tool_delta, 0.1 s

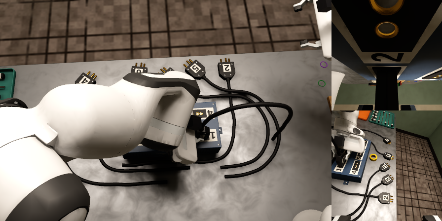R 342 659 499, -81 58 5, -12 -26 96, 80. L 100 890 301, 73 68 5, -6 0 100, 31. Camera 1827, 1 92 38, 100 -1 0

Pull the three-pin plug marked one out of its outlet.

R500500500 L500500500500500500469
